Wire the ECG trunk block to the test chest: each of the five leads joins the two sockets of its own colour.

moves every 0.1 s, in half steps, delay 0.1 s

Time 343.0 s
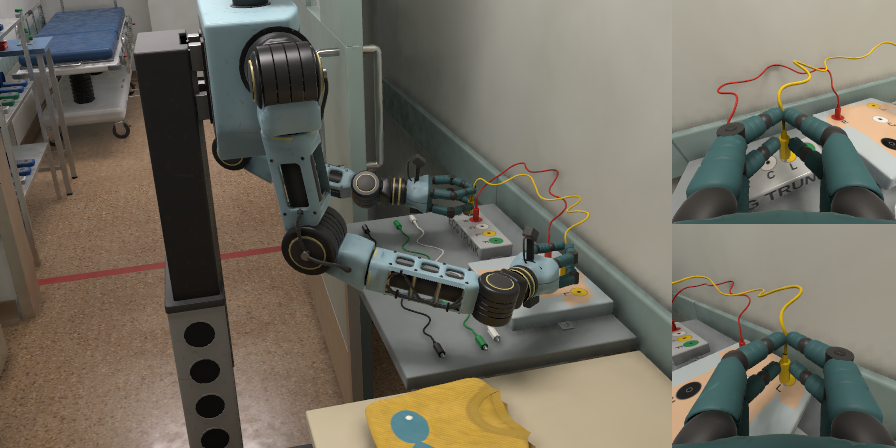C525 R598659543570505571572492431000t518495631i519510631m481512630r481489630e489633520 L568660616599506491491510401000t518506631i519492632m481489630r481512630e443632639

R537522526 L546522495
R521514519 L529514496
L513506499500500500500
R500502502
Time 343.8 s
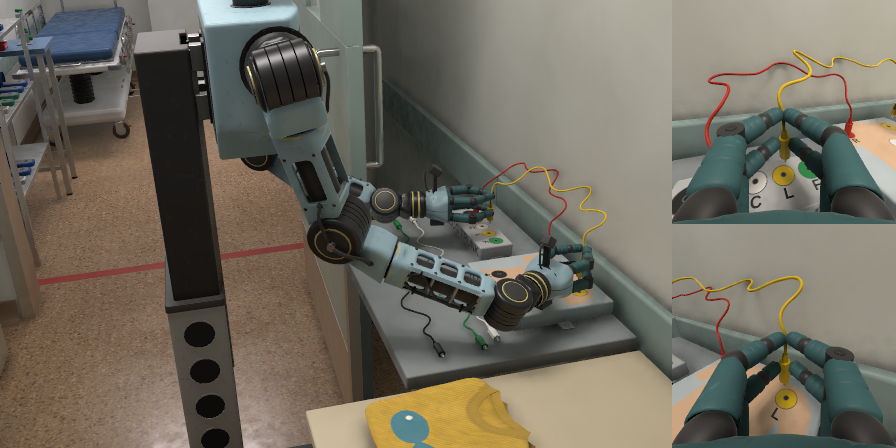C525 R607664548574500567567500426000t518495631i519510631m481512630r481489630e498631524 L577663616600500496496500400000t518506631i519492632m481489630r481512630e455633640

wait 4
R496498499 L496500499
hold
hold
L498498500
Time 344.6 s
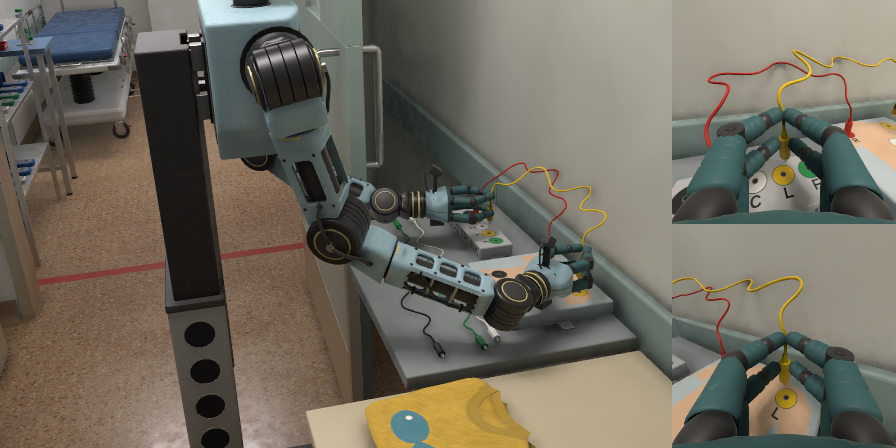C525 R606664548574500567567500426000t518495631i519510631m481512630r481489630e497631524 L577664615600500495495500400000t518506631i519492632m481489630r481512630e455633640

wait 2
R500510500496500497500 L496508499504500499500
R500520500493500494500 L496518499509500498500
R500526500 L496524501509500498500
R500524500 L498524502
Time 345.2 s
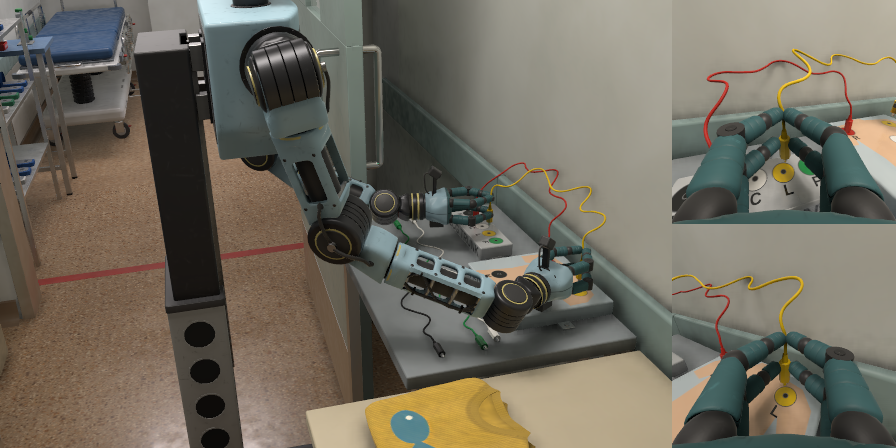C525 R607665548574500567567498426000t518495631i519510631m481512630r481489630e498631524 L576665615600500496496502400000t518506631i519492632m481489630r481512630e456633641

R500522500 L498522502
R498516500 L498516500
R498514500 L498512500
R498512500 L498512500
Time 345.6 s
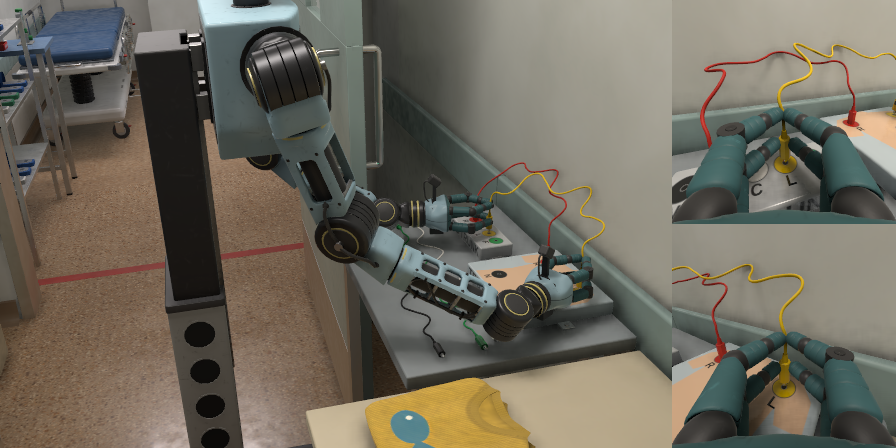C525 R607669548574500567567496426000t518495631i519510631m481512630r481489630e501630523 L576669616600499496496505400000t518506631i519492632m481489630r481512630e458633641

hold
hold
hold
hold
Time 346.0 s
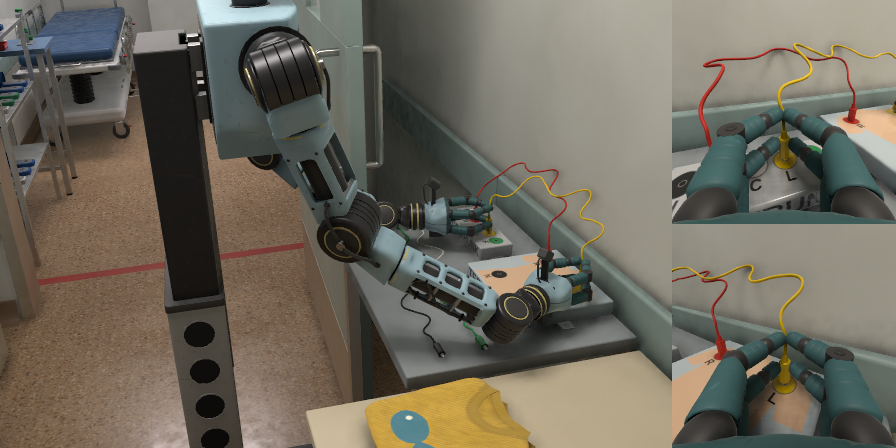C525 R607670548574500567567496426000t518495631i519510631m481512630r481489630e502630523 L576670616600499495496505400000t518506631i519492632m481489630r481512630e459633641

R498508500t500524485i500464476m500468480r500531480 L500506500t500475485i500536475m500532479r500468480
R498512502t500528481i500459469m500463474r500537474 L500510500t500471481i500541468m500537473r500463474
R498518500i500459468r500537473 L500514500i500541467m500538472r500462473
R500520500500500502500i500461469m500463473 L500518500t501471480
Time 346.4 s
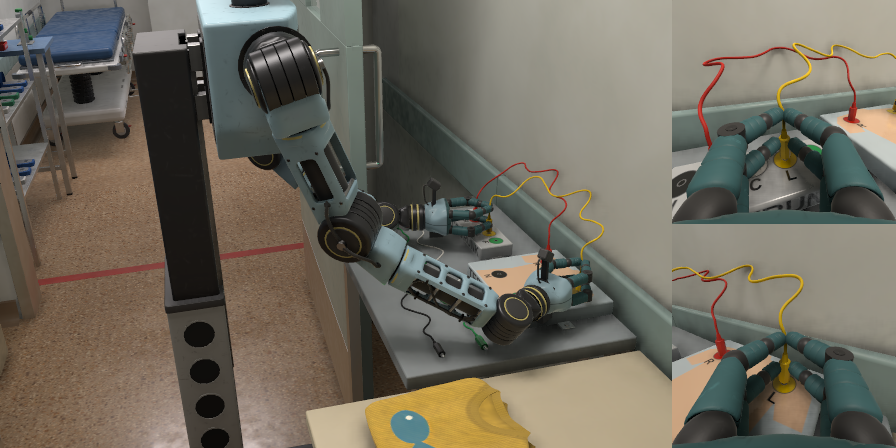C525 R607671548574500567567496426000t518496631i519507631m481512630r481489630e503630523 L576671616600499496496505400000t518506631i519493632m481490630r481512630e460633641

R502522500 L502520500t501473481
R502522502 L502518500
R502520502i500462470m500463474 L504516501
R502516502t500522486i500466476m500467479r500532479 L502514500
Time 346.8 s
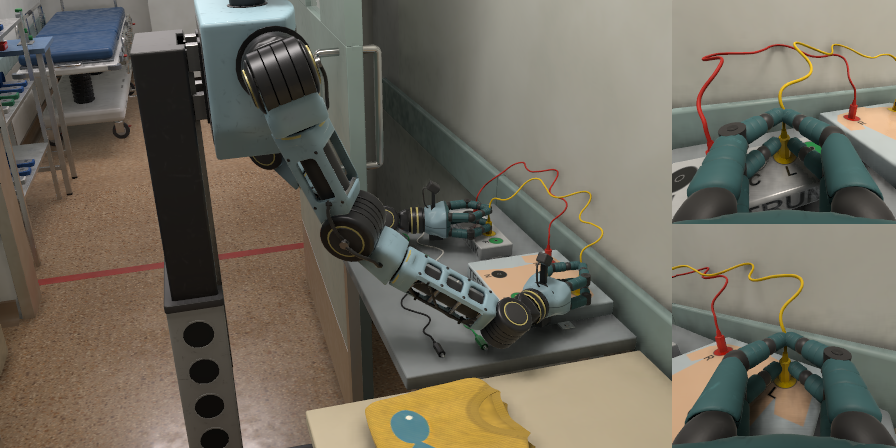C525 R607672548574500567567496426000t518497630i519507631m481512630r481490630e505629522 L576672616600498496496505400000t518504630i519494631m481490630r481511630e461633641

Rt500519489i500471481m500472484r500527484
Rt500515492i500476486m500477489r500521489
Rt500512494i500481490m500482492r500517492
Lt501474482i500539468r500463474
R504510503t500506496i500487493m500487494r500511495 L502510500t501482489i500530479m500529482r500472483
R504504503t500495499i500500498m500497498r500501499 L502504500t501500497i500508494m500510495r500490496
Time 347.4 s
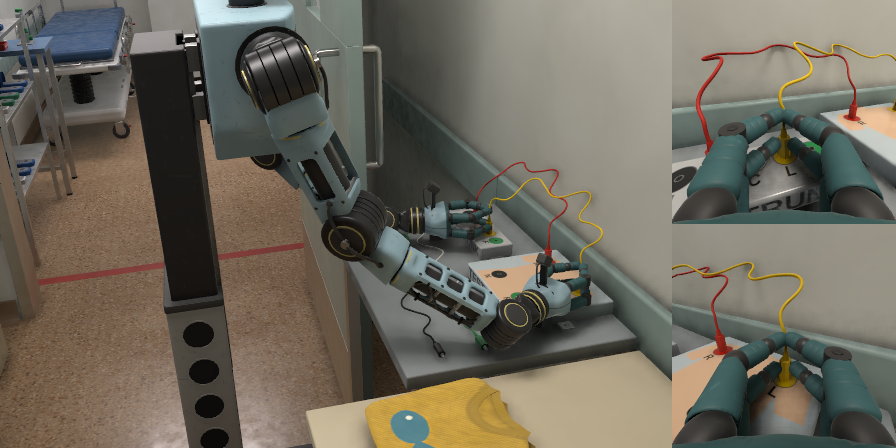C525 R606673548574500567567496426000t519497630i519507631m481513631r481490630e505629522 L576672615600498496496505400000t518504630i519494631m481490630r481511630e462633641

R504502503t500487500i500509500m500504500r500493501 L502502500t501513500i500491499m500494500r500505500
R502500502t500486501i500512501m500505501r500492501 L502500500t501515501i500488500m500492501r500507501
R498496500i500513501m500505501r500492501 L496498501500500500500t500513502i500486501m500492501r500507501
R491492494t500496501i500506501r500496501 L487494501t500506501i500492501m500495501r500506501
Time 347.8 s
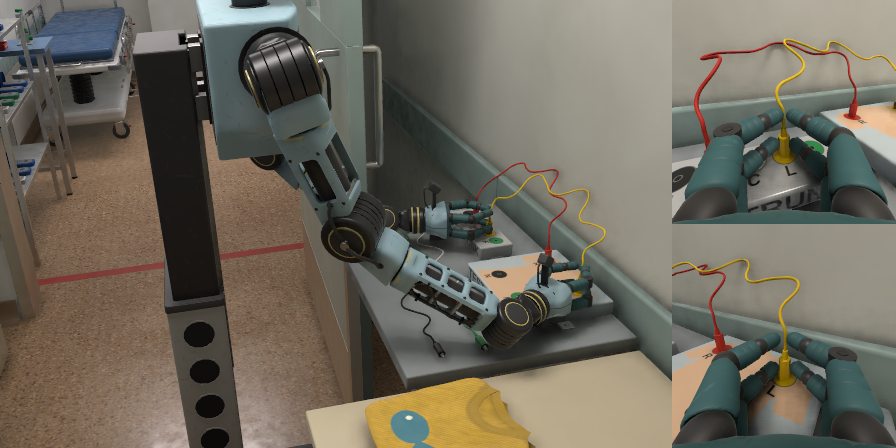C525 R607673548574501567567497426010t519486630i519513631m481515630r481485631e504630522 L577673615600499495495505400007t519513630i519489630m481486631r481515630e460633641

R479486485t500499500m500501500r500499500 L467488503t500501500m500498500r500502500
R470480479498500500500i500499500 L452484506502502500500
R459476473492498498500 L447482511513504507500m500501500r500499500
R451472469482496496500 L450484514525508516500
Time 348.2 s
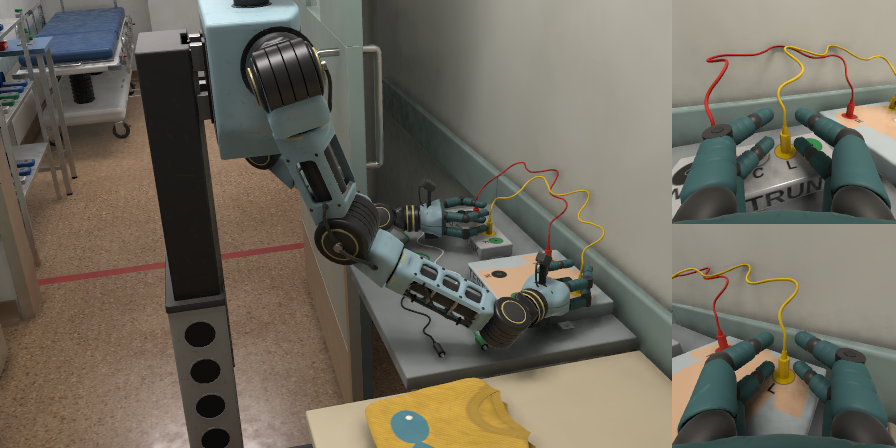C525 R605671546574501567567496426021t519482631i519519631m481518631r481481631e499631522 L572671616600499495495505400021t519519631i519481631m481481631r481519631e455633642

R449474471473494494500 L454486515532512521500i500501500
R448476475465494493500 L456488517534514522500
R452480478458494493500 L459490520534512523500
R453482482458494495500 L461492520534512523500
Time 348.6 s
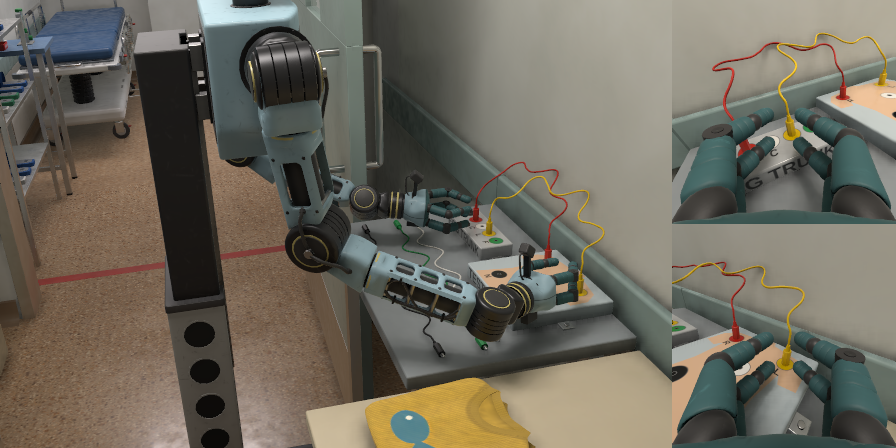C525 R596667541572510568569484430020t519482631i519518631m481518631r481482631e487633521 L564669619599512490487521403020t519519631i519482631m481482631r481518631e442631643

R455484482458494495500 L463494523533510525500
R454488486458494497500 L464496523533510525500
R456490487458494497500 L466498528531510527500
R457492489457496499500 L468500528531512529500
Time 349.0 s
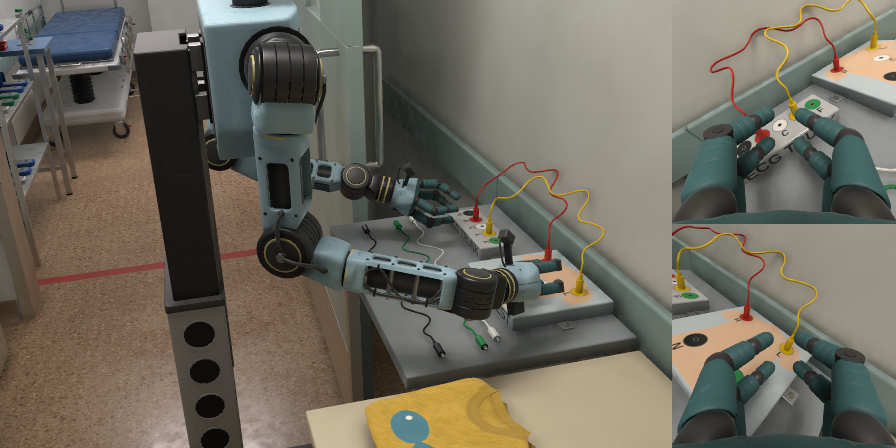C525 R588665538570526566571464439020t519482631i519518631m481518631r481482631e476634517 L557668622595530487476538411020t519519631i519482631m481482631r481518631e432630632

R459494489457496501500 L469502530530512531500e494492441
R459494491456496503500 L471504531528510532500e502496453
R461496492458496507500 L473504531528510534500e509500469
R461500492459496510500 L475504532526512534500e515504489
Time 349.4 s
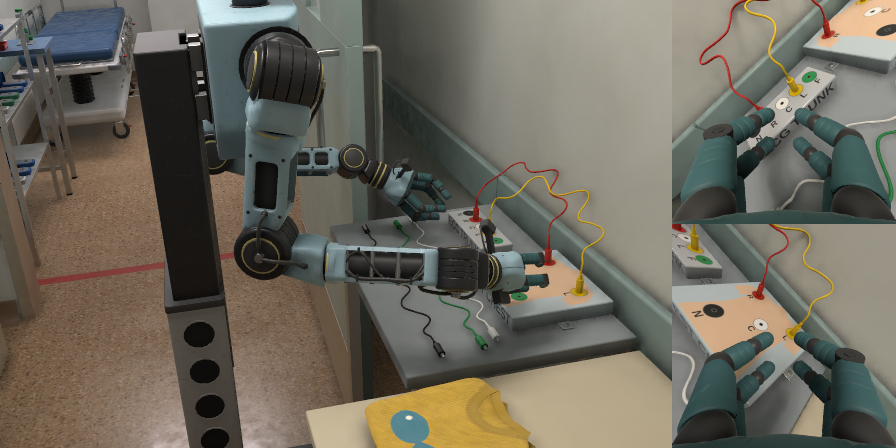C525 R580664536568544558572450453020t519482631i519518631m481518631r481482631e468633515 L552669628586549488462548421020t519519631i519482631m481482631r481518631e430628622

R464502495459496512500 L479502532525514536500e520508502
R464504495460496514500 L481504531523514536500
R468504495461496518500 L484504529521514537500
R471506494463494521500e502500509 L484506527519516537500
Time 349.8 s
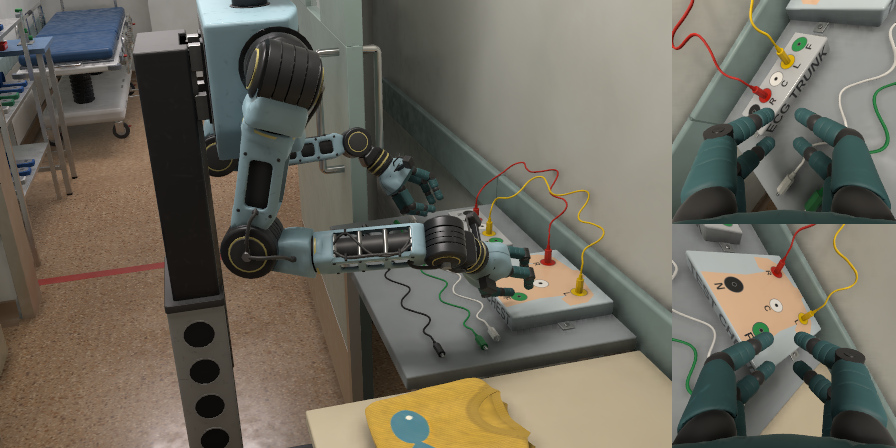C525 R574665534564562546577445468020t519482631i519518631m481518631r481482631e463632515 L547670633573568490445549432020t519519631i519482631m481482631r481518631e433629621

R473508494464492525500e513504505 L486506526518516539500
R475510495468492528500 L486506526516518538500
R478510495471490531500 L489506522515520538500
R480512496475488533500 L492506521515520538500
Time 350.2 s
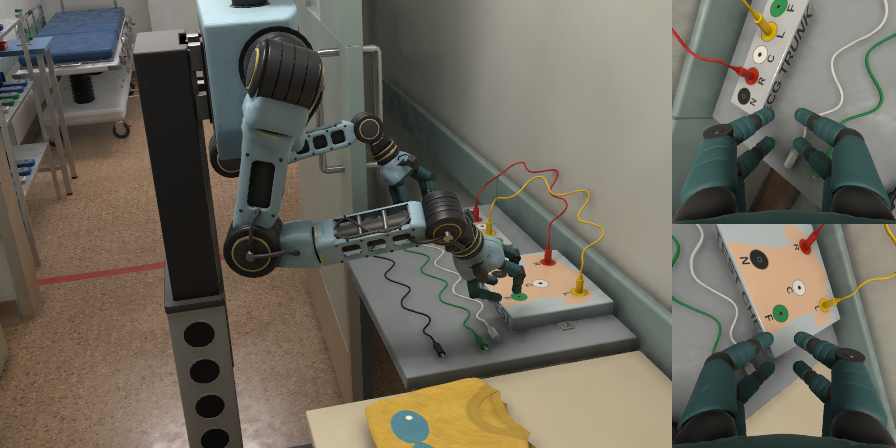C525 R568666533552579533585451483020t519482631i519518631m481518631r481482631e464632515 L544671638554584493428542444020t519519631i519482631m481482631r481518631e440632627

R482512496477486534500 L492506519515522538500
R484514497478484536500 L492506517513522537500
R488514498482482537500 L493506515511524537500
R490514498484480536500 L493506513511524537500
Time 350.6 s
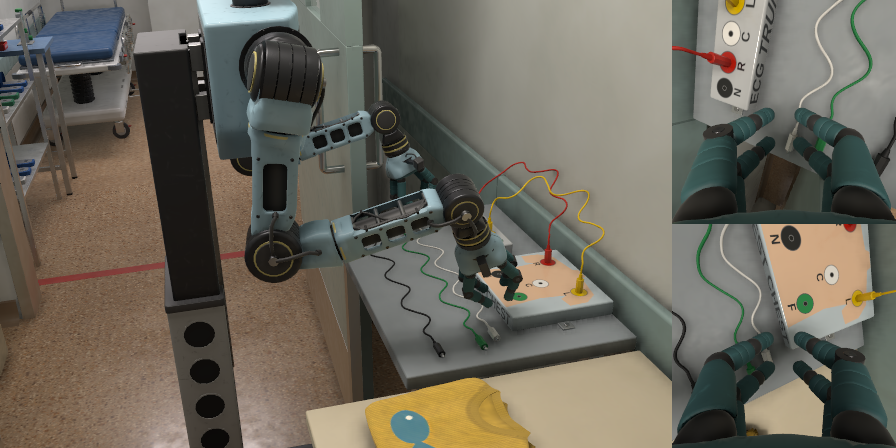C525 R565669532532592523595468497020t519482631i519518631m481518631r481482631e473633513 L543673641533594495414528458020t519518631i519482631m481482631r481518631e450634634

R492514498486478536500 L494506509511524537500
R492516498487478534500 L494506507511524535500
R494516499490482529500 L497506505508522528500
R496516499494486521500 L497504504506518522500
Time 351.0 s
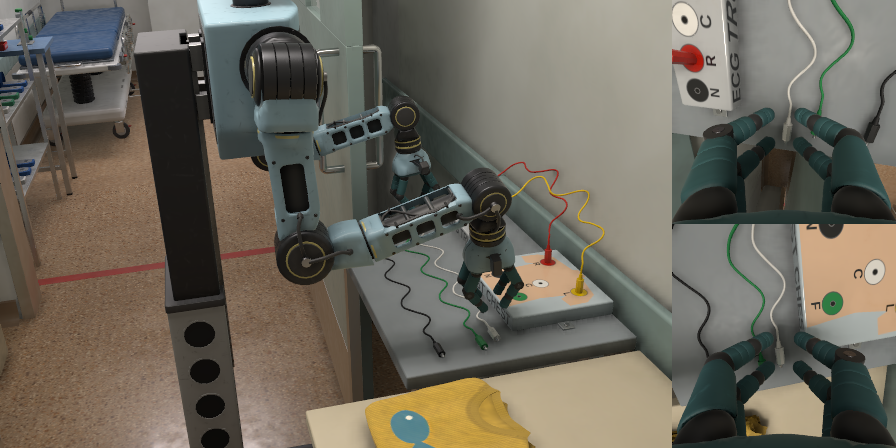C525 R563672531508598517599490511020t519482631i519518631m481518631r481482631e484634511 L541674644510599498404509472020t519518631i519482631m481482631r481518631e460633640

R496510499498490512500 L496502501503510513500
R496504499499496506500
hold
R498500500
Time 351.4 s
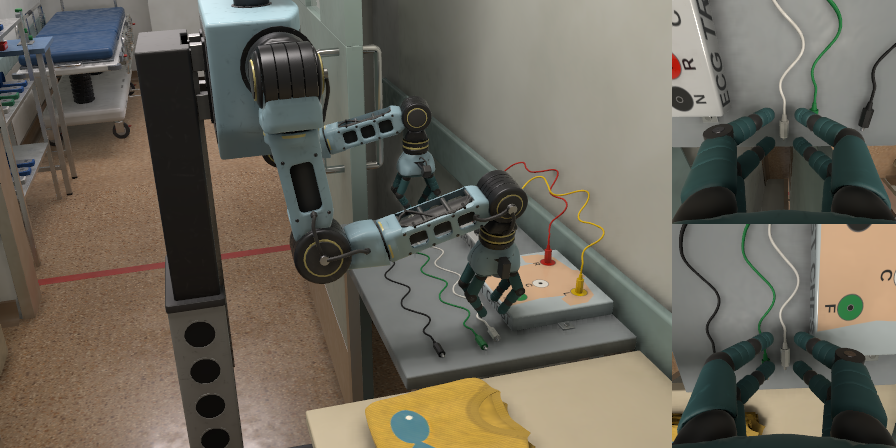C525 R563674531497599514598500518020t519482631i519518631m481518631r481482631e490633511 L541675644500600500402500480020t519518631i519482631m481482631r481518631e465632642

hold
L500500500
hold
R498502500 L498502500
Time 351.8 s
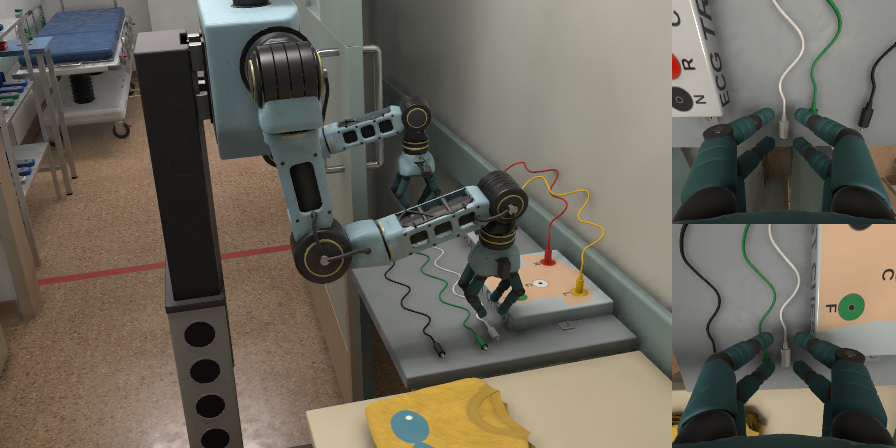C525 R563675531497599514598500518020t519482631i519518631m481518631r481482631e490633511 L541675644500600500402500480020t519518631i519482631m481482631r481518631e465632642

R498522500 L498512500
R500542498 L498526500
R500546498 L500532500
R500538498 L498532500
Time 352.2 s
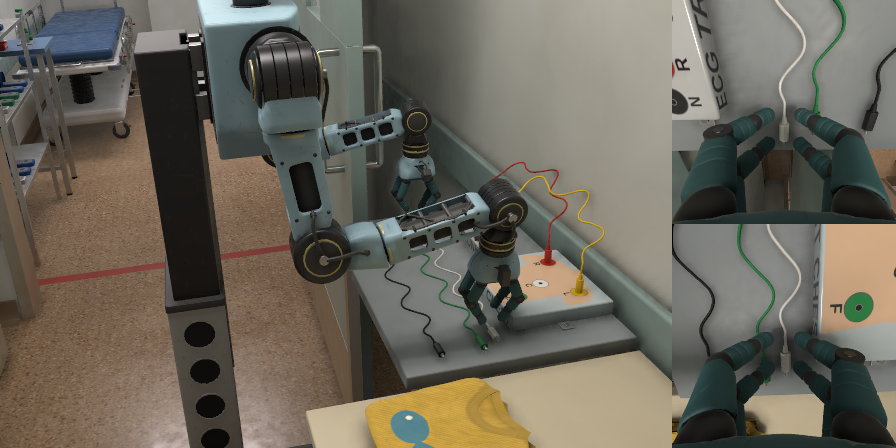C525 R563679531497599514598500518020t519482631i519518631m481518631r481482631e489633511 L541678644500600500402500480020t519518631i519482631m481482631r481518631e465632642

R498526500 L498526500
R496518499498500498500 L498522500
R490510500493500496500 L498516500
R484506501484500497500 L498514500
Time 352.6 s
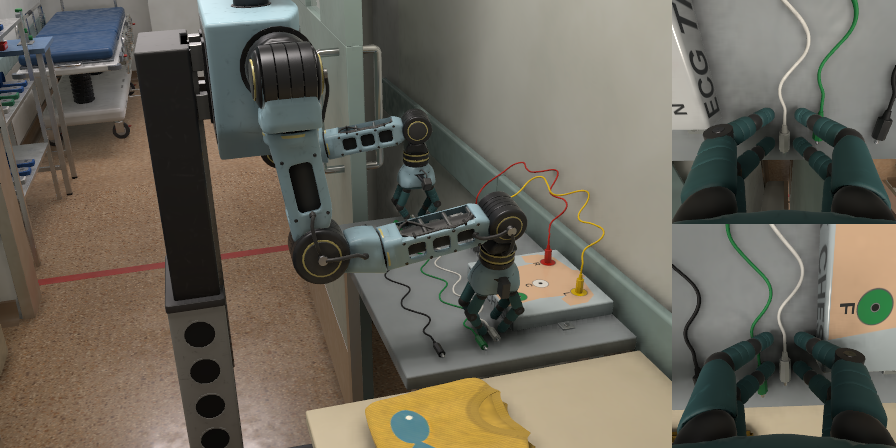C525 R563684531498599513598500518020t519482631i519518631m481518631r481482631e489633510 L541683644500600500402500480020t519518631i519482631m481482631r481518631e465633641

R487504503480500496500 L498512500
R495504505480500496500t500505500i500495500m500495500r500505500 L498512500t500496500i500505500m500505500r500495500
R501508504486500497500 L498512500
R502512502i500495500m500495500 L500512500t500496500m500506500
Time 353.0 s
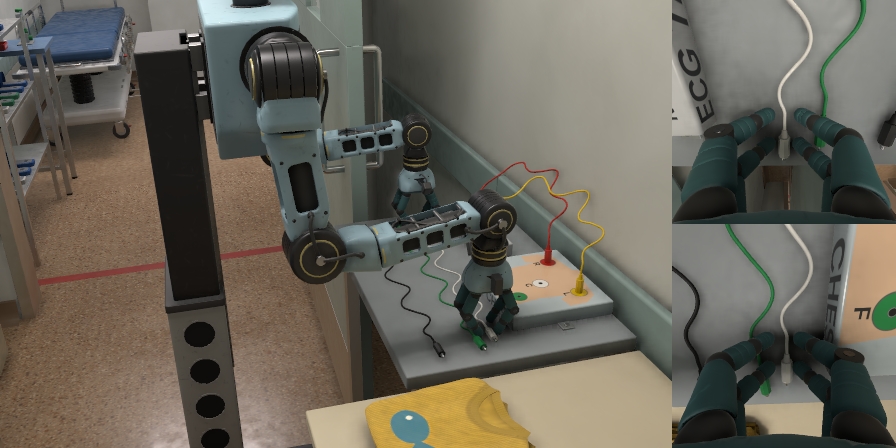C525 R561685531500600502598500518016t519484631i519517631m481516631r481483631e487633511 L541685644500600500402500480016t519517631i519484631m481484631r481517631e465633641

R500510500t500505500i500495500m500495500r500505500 L498510500t500495500i500505500m500505500r500495500
R498512500t500505500i500495500m500495500 L496512499i500505500m500505500
Ri500495500m500499500r500499500 L498514500t500496500m500503500r500495500
R500514500t500505500i500495500r500499500 Lt500496500i500505500m500501500r500501500
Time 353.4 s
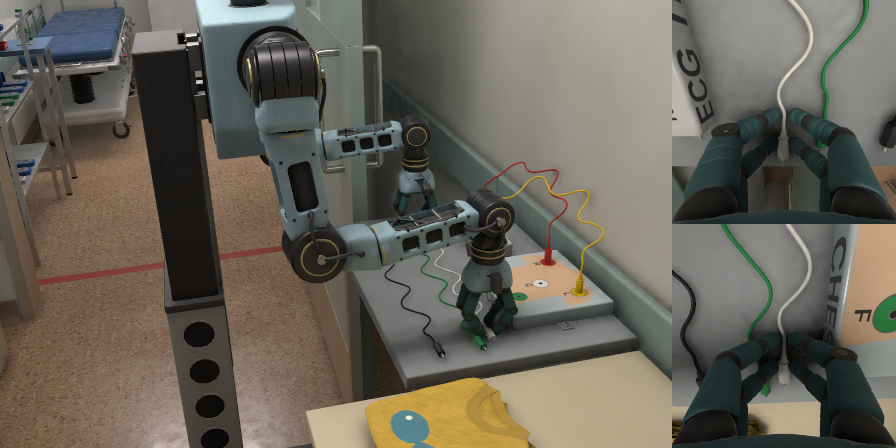C525 R561685531501600500598499518005t519490631i519511631m481514631r481486631e488633511 L541685644501600501402501480006t519512631i519490631m481486632r481513631e465632641

Rt500505500i500495500 Lt500496500i500505500r500501500
Ri500495500 Lt500496500i500505500
Rt500505500i500495500 Lt500496500i500505500
Rt500505500i500494500 Lt500495500i500505500
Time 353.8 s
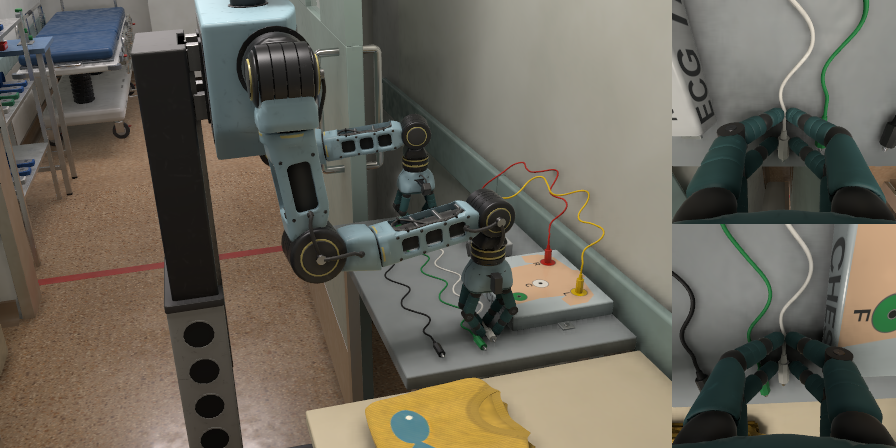C525 R562685531501600501598499518000t519493631i519509632m481514631r481485631e488633511 L541685644501600500402501480000t519509631i519493631m481486631r481514631e465632641

Rt500506500 Lt500495500i500506500
Rt500502499i500497499m500498500r500501500 Lt500494499i500507499
R500516500t500509496i500487494m500489496r500511496 Lt500495498i500508497m500507498r500494498
Rt500514492i500477488m500480491r500520491 Lt500488494i500517491m500517493r500484494
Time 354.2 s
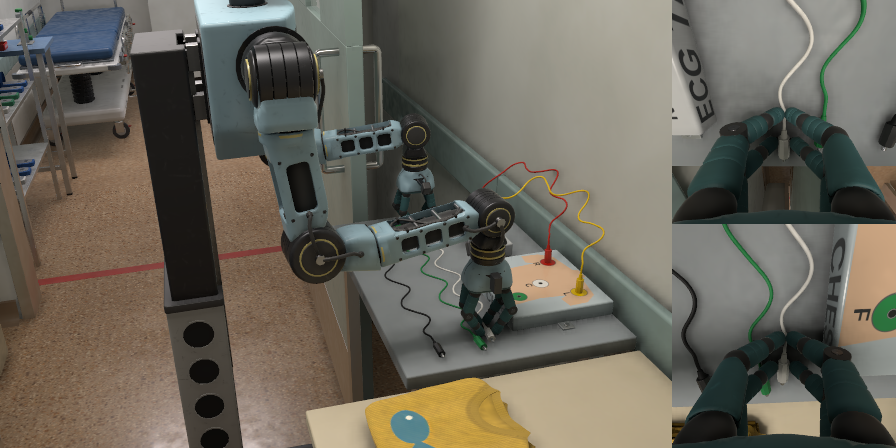C525 R561685531501600501598499518000t519494632i519510632m481513631r481485631e488633511 L541685644501600500402501480000t519508632i519493633m481486632r481514631e465633641

Rt500518490i500472484m500475487r500525487 Lt500483491i500525485m500524488r500476489
Rt500518490r500524488 Lt500481490i500527484m500525487r500475488
hold
R500512500 L500512500t500482491
R500504500500502498500 L500504500500498498500i500526485
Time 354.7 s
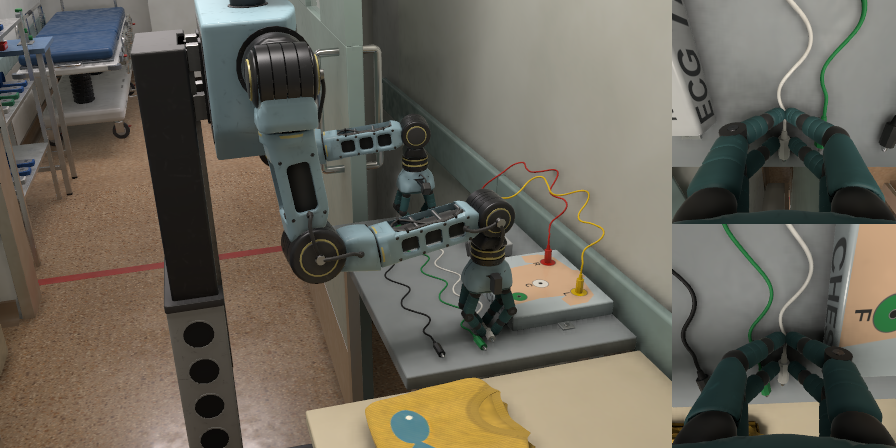C525 R561685531501600501598499518000t519494631i519509632m481511631r481488630e488633511 L541685644501600500402501480000t519508631i519494632m481489631r481512631e465633641

R500494500506504493500 L500492500498494491500
R500484500513508484500 L500480500494488478500
R500474500519512477500 L498470498492482468500
R496468497522512472500 L495464497489480463500
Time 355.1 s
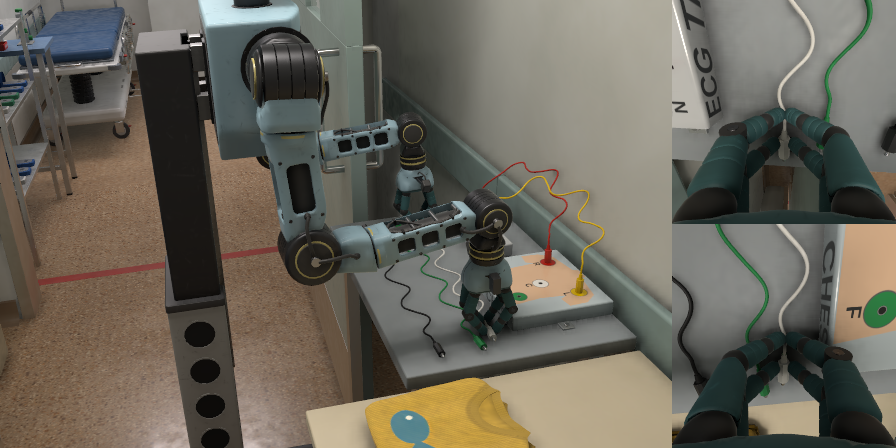C525 R562684532506600506599493515000t519494631i519509632m481511631r481488630e485634511 L542684644509600497403508476000t519508631i519494632m481489631r481512631e462633641

R496466497524512472500 L495464495490480461500
R500468498526510473500 L501466496488480461500
R504470501526510473500 L503468495488480461500
R504472503529508471500 L506470493486480460500
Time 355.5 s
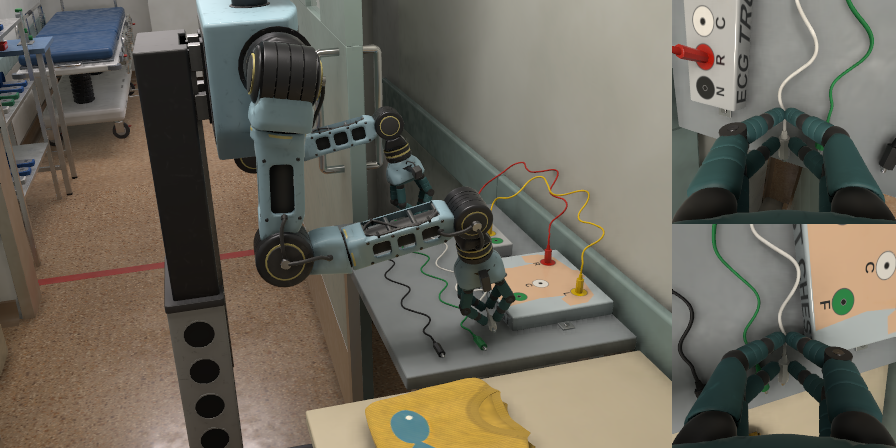C525 R562678532524595520597475505000t519494631i519509632m481511631r481488630e475634510 L542677643533594493412528463000t519508631i519494632m481489631r481512631e450633637

R504470503529508471500 L504470491486482460500
R502470502530506474500 L504472491486482460500
R504470503532506476500 L504472489486482460500
R507472506534504476500 L507472487484482460500
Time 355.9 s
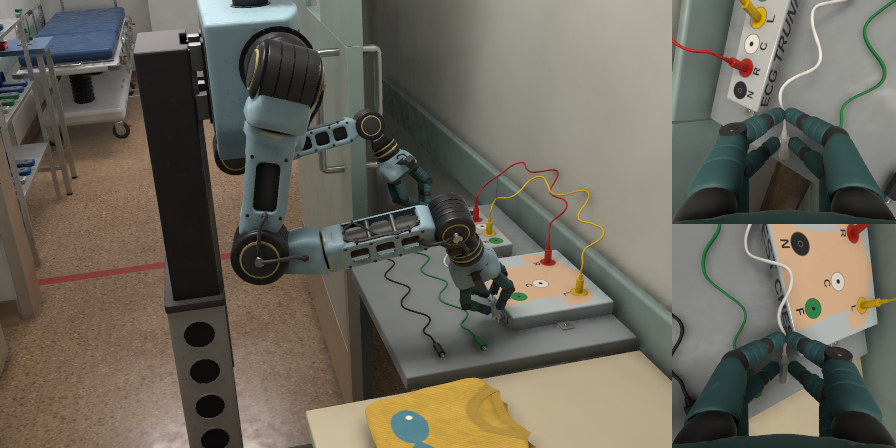C525 R564673533540585534591459495000t519494631i519509632m481511631r481488630e466632510 L544672641555583491425544450000t519508631i519494632m481489631r481512631e440632632

R511472508533502478500 L509474486484482460500
R512472509535502481500 L509474486482484459500
R512474509536500483500 L511476486482484461500
R514474511538500485500e501500506 L512478484479484463500
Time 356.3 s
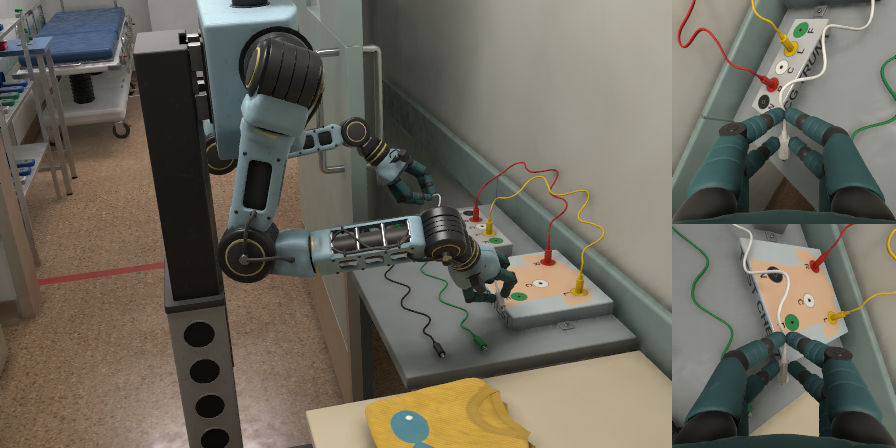C525 R566667534550570550585450484000t519494631i519509632m481511631r481488630e462631510 L546667639574566490443554438000t519508631i519494632m481489631r481512631e432629626

R516476512537500487500e509504508 L514478481479484463500
R520476512539500492500e517506508 L517480479477484463500
R521478515540498494500e523506505 L519480477475484464500
R523480517539498498500 L521482476475484464500
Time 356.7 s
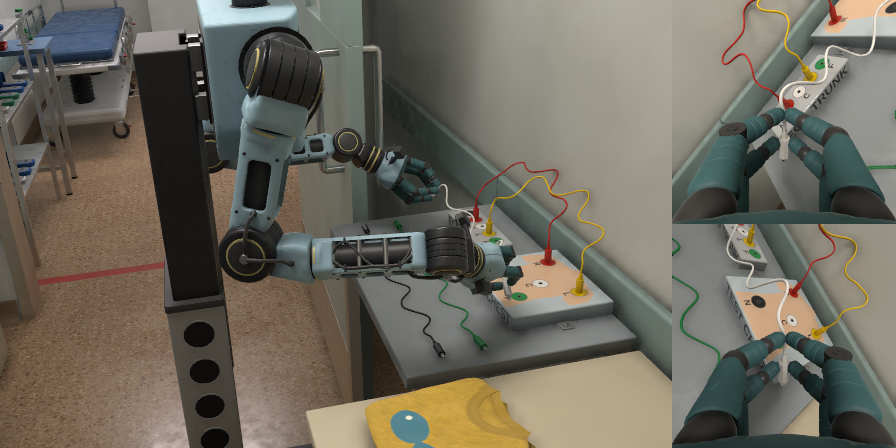C525 R569662537554553565582450472000t519494631i519509632m481511631r481488630e463632511 L549662635588546490463556426000t519507631i519494632m481489631r481512631e428627623

R527482518539498500500 L523484476472484466500
R528484520540498502500 L525488477472484468500
R528488522540498504500 L527490477469482471500
R530490523539500508500 L532492476469482473500
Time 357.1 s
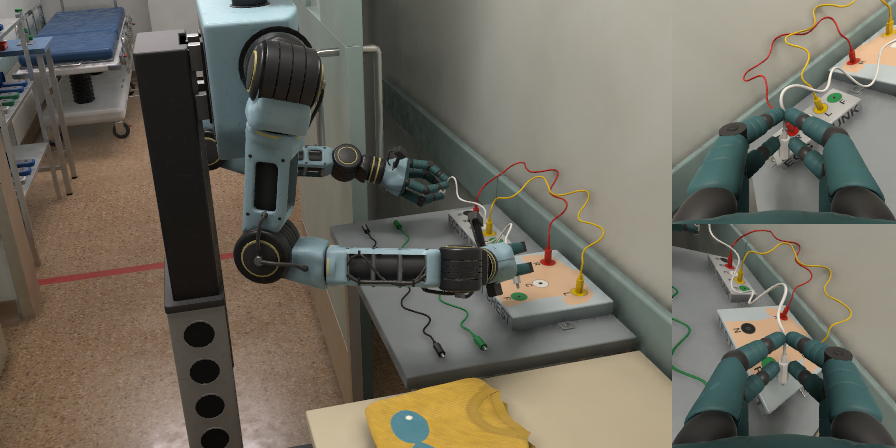C525 R574659541553536577583459462000t519494631i519509632m481511631r481488630e469633512 L554659631597525494482548414000t519507631i519494632m481489631r481512631e427627627

R530492525539502510500 L534494476467482475500
R531496527537502510500 L534498476466482477500
R533500527536502512500 L535500479466480478500
R535504530536502512500 L537504479465478480500
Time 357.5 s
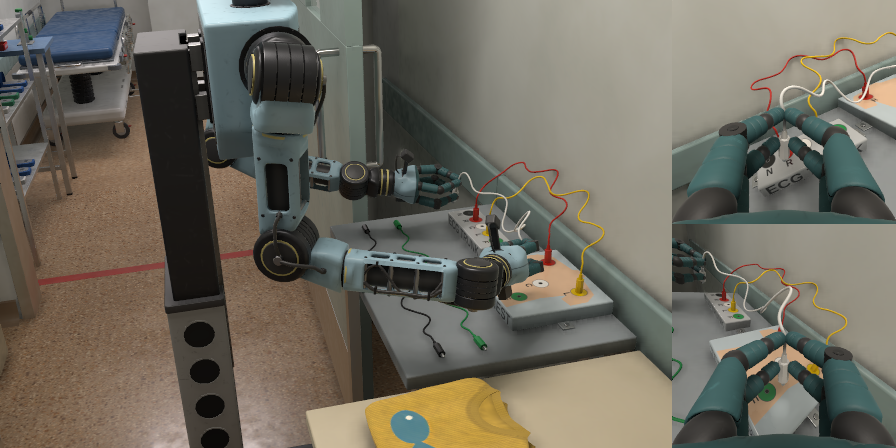C525 R580658545552520583584474453000t519494631i519509632m481511631r481488630e476634514 L561658627600510502499530405000t519507631i519494632m481489631r481512631e433629636

R536508532538504514500 L541508480465478482500
R538514535536506514500 L542512484466476487500
R537520538534506515500 L541516488468476489500
R533524540522504511500 L540520494477482493500
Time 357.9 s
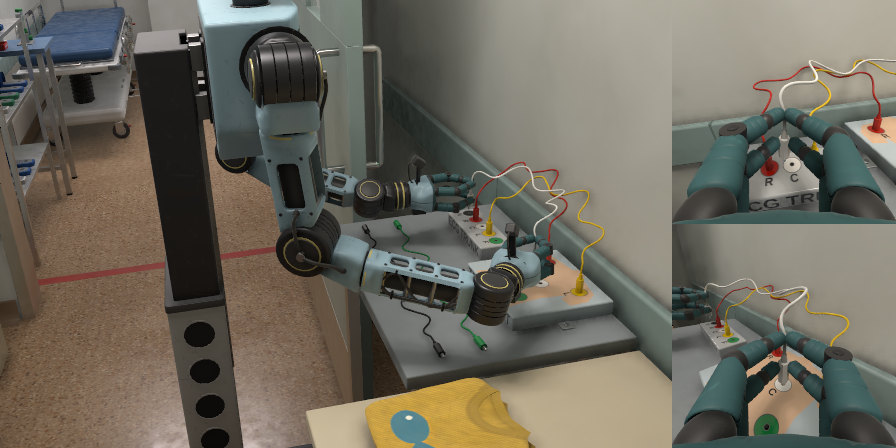C525 R587659551553505585585493447000t519494631i519509632m481511631r481488630e485634518 L568660624599501515515509402000t518507631i519493632m481489631r481512631e443632635

R525526536 L537524498487490495500
R515518526 L526518501
R505508513500500500500
hold
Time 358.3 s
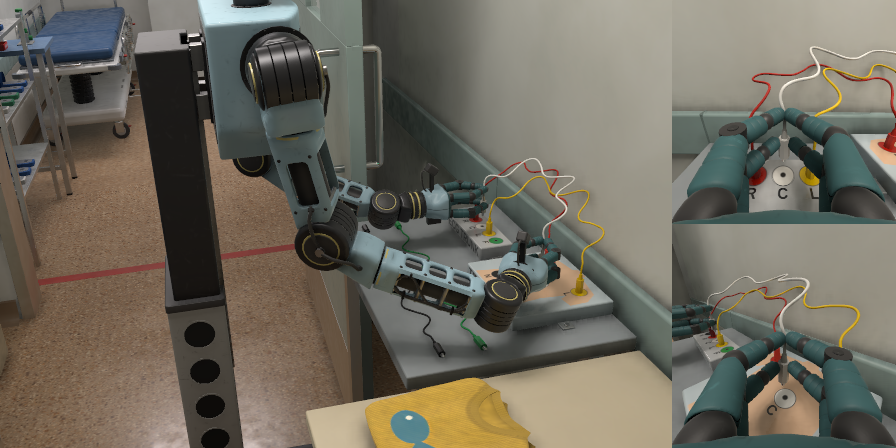C525 R592663557554500584584500446000t519495631i519509632m481511631r481488630e492633522 L575663624598500522522500402000t518507631i519493632m481489631r481512631e453634631

hold
Ri500473485
hold
hold
hold
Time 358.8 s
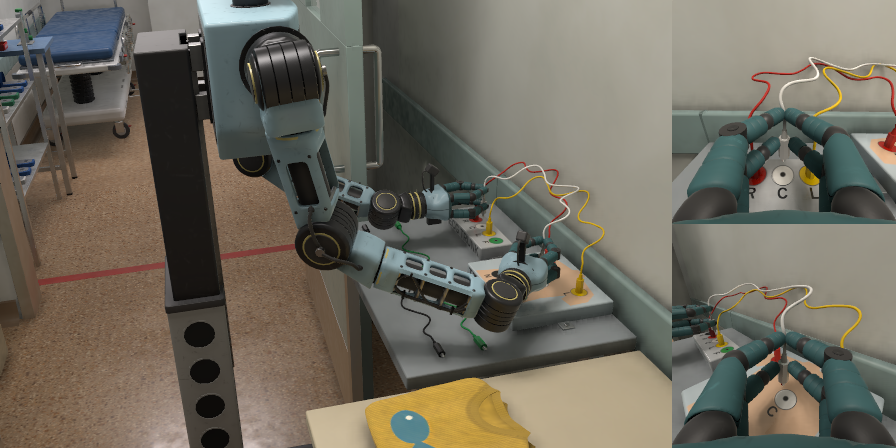C525 R591663557554500584584500446000t519495631i519509632m481511631r481488630e492633522 L575663624598500522522500402000t518507631i519493632m481489631r481512631e453634631

hold
R496510499497500495500 L498510502
R498520498494500491500 L498520502
R498526498 L498528502
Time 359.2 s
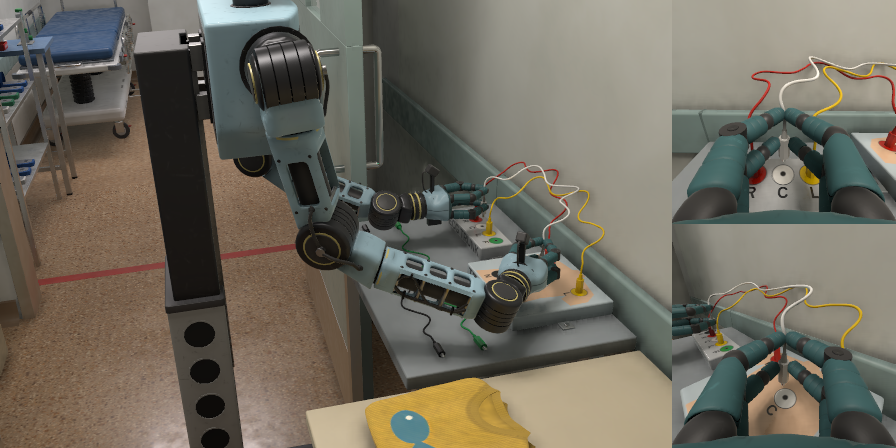C525 R591664557554500584584498446000t519495631i519509632m481511631r481488630e493633522 L575664624598500522522500402000t518507631i519493632m481489631r481512631e453634631

R500526500 L498528502
R498522500 L498524502
R498518500 L498518502
R498514500 L498514502
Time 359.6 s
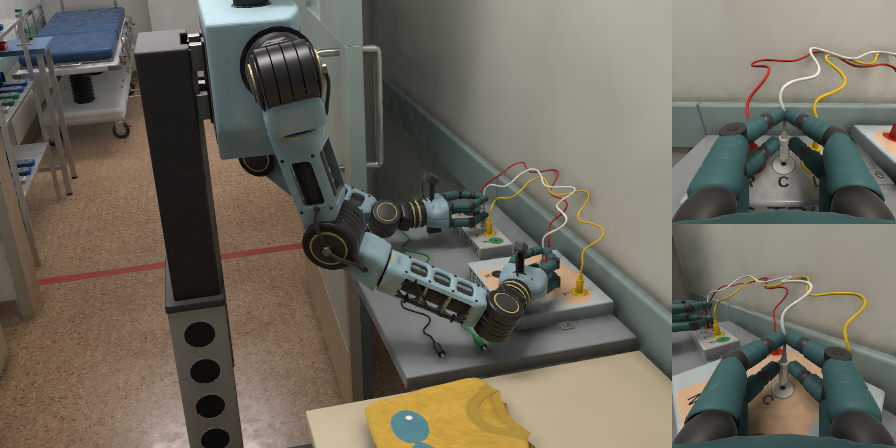C525 R592669557554500584584495446000t519495631i519509632m481511631r481488630e495632521 L575669624598500522522500402000t518507631i519494632m481489631r481512631e456634632

R498510500 L498512500
R498508500
L500506500
hold
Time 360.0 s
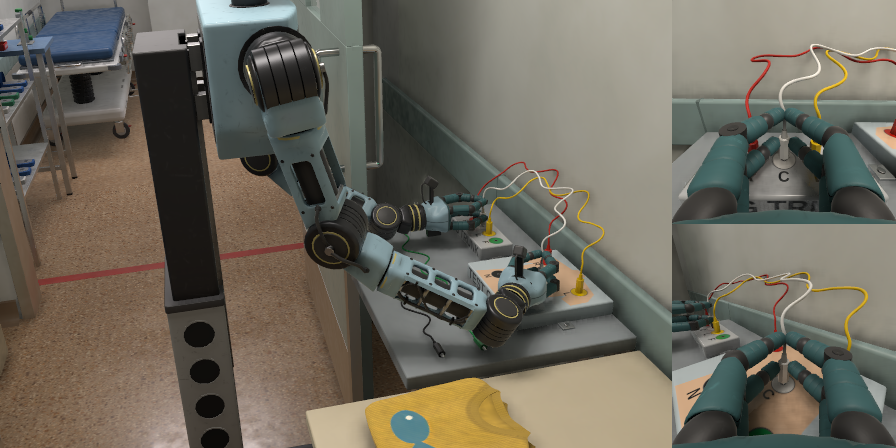C525 R591670557554500584584495446000t519495631i519509632m481511631r481488630e497632521 L574671624598499522522500402000t518507631i519494632m481489631r481512631e457634633

hold
R500508502t500521488i500469481m500472484r500527485 L500508500t500480489i500530481m500528484r500472484
R500512502t500528481i500460469m500462473r500537474 L500514500t500472482i500539469m500538473r500462473
R500518500t500529480i500459467m500461471r500538473 L500518500t500472481i500540467m500539471r500461472
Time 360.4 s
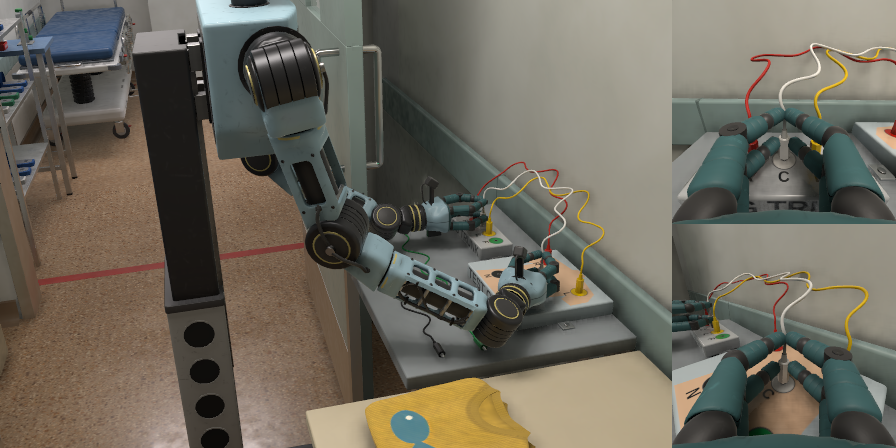C525 R592671557554500584584495446000t519495631i519509632m481511631r481488630e497632521 L575671624598499522522500402000t518507631i519494632m481489631r481512631e458634633

R500520500i500459467 L500520500t500471481i500540467
R502522502t500526482i500460468 L502522500
R504518503 L504518501t500473482r500461471
R502518502
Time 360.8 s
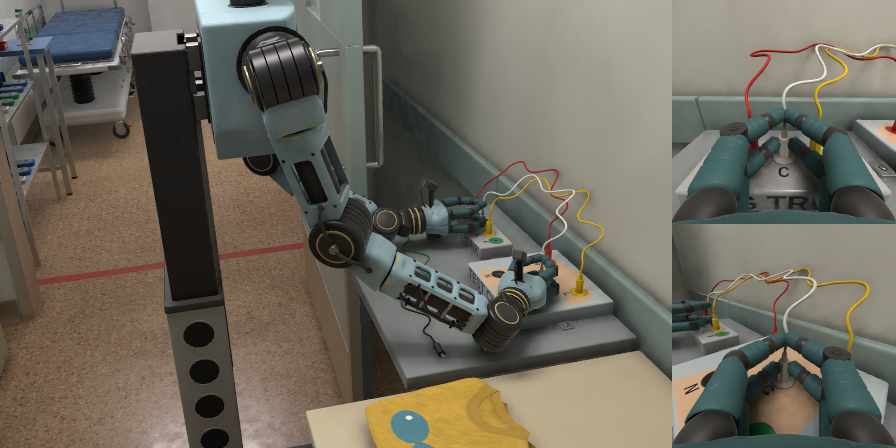C525 R591672557554499584584494446000t519497630i519507631m481511631r481489630e499631520 L574672624598498522522500402000t519506631i519495631m481489631r481512631e459634633

L504518501
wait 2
R502512502 L504512501r500462472
R502506502t500517488i500470479m500470481r500529482 L504506501t500481488i500530478m500530480r500470481
R502504502t500500497i500492494m500490494r500510495 L504504501t500498496i500507493m500510494r500489494
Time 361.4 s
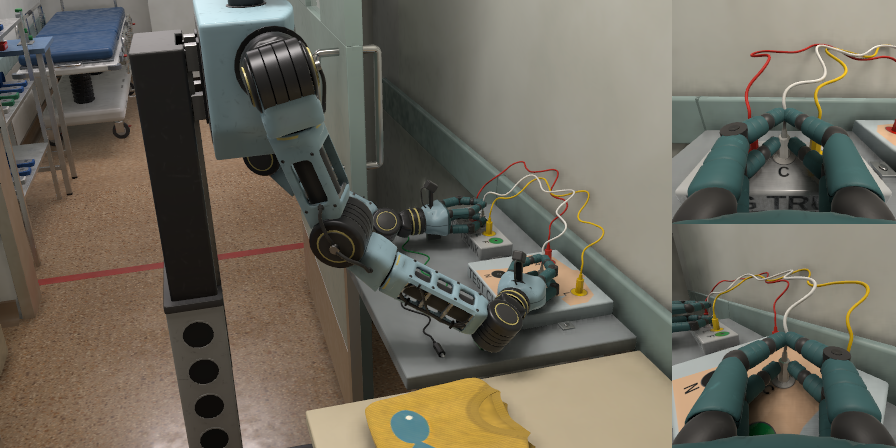C525 R591672557554499584584494446000t519497630i519507631m481511631r481489630e500631520 L574672624598498522522500402000t519506631i519495631m481489631r481512631e460634633

R502502500t500487501i500509500m500505500r500495501 L502502500t500510500i500490499m500495500r500504500
R500502498t500485501i500512500m500507500r500493501 L498500500t500513501i500487500m500493500r500507500
R495498493t500486502i500514501m500508501r500493501 L492498500t500513503i500486501m500493501r500507501
R485488483t500494501i500508501m500506501r500494501 L472488496t500506501i500492501
